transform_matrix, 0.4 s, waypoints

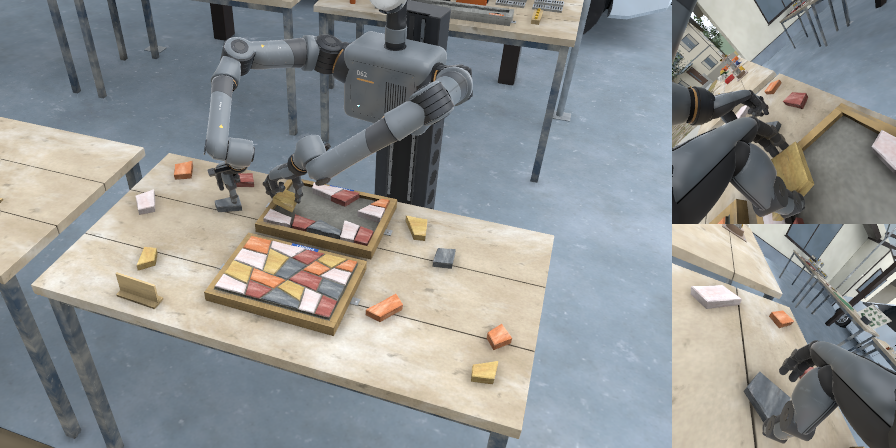R 533 -301 30, 1 1 -100, -53 -85 -1, 63, tips 17 7 124, 27 86 125, 6 87 125, -13 40 67. L 481 -127 50, -1 1 -100, -6 100 1, 62, tips 17 -8 124, 27 -86 125, 6 -87 124, -13 -42 57. Base. Camera 1748 787 1190, -67 -39 -63, -50 86 0
right matrix: 0.847 -0.531 0.008 0.533 -0.531 -0.847 0.008 -0.301 0.002 -0.011 -1.000 0.030; gripper: 0.063; thumb: 0.017 0.007 0.124; index: 0.027 0.086 0.125; middle: 0.006 0.087 0.125; ring: -0.013 0.040 0.067
left matrix: -0.998 -0.057 -0.011 0.481 -0.057 0.998 0.012 -0.127 0.011 0.012 -1.000 0.050; gripper: 0.062; thumb: 0.017 -0.008 0.124; index: 0.027 -0.086 0.125; middle: 0.006 -0.087 0.124; ring: -0.013 -0.042 0.057
base: 0.000 0.000 0.000

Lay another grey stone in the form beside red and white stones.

right matrix: 0.810 -0.586 0.007 0.534 -0.586 -0.810 0.007 -0.308 0.001 -0.010 -1.000 0.022; thumb: 0.017 0.006 0.124; middle: 0.006 0.086 0.125; ring: -0.013 0.041 0.066
left matrix: -0.997 -0.071 -0.004 0.483 -0.071 0.997 0.007 -0.130 0.003 0.008 -1.000 0.049; gripper: 0.047; thumb: 0.018 -0.024 0.123; index: 0.026 -0.078 0.125; middle: 0.006 -0.079 0.123; ring: -0.013 -0.042 0.056
